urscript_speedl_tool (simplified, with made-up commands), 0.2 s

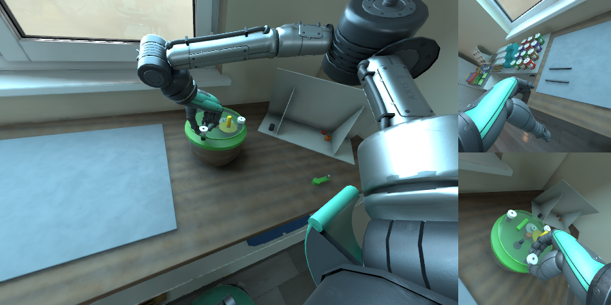R -42 291 391, 2 100 3, 74 -3 67, 20, tips 13 28 124, 24 63 125, 6 64 125, -10 42 56, -22 42 51. L -524 236 -79, 0 100 0, 90 0 -43, 96, tips 15 12 123, 21 -106 124, 4 -106 125, -13 -107 122, -28 -104 102. Base. Head -35 35. Camera 449, 8 70 71, 99 -12 0

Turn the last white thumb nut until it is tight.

right: speedl(in_tool([-0.001, 0.001, 0.001, 0.00, 0.01, 0.09]), a=5)
right: rq_move(195)
right: set_thumb([0.000, -0.012, 0.002])
right: set_index([0.001, 0.007, 0.000])
right: set_middle([0.000, 0.011, 0.003])
right: set_ring([0.000, 0.000, 0.000])
right: set_little([0.000, 0.000, 0.000])
left: speedl(in_tool([0.000, 0.000, 0.000, 0.00, 0.00, 0.00]), a=5)
left: rq_move(0)
left: set_thumb([0.000, 0.000, 0.000])
left: set_index([0.000, 0.000, 0.000])
left: set_middle([0.000, 0.000, 0.000])
left: set_ring([0.000, 0.000, 0.000])
left: set_little([0.000, 0.000, 0.000])
set_base([0.000, 0.000, 0.00])
set_head([0.00, 0.00])
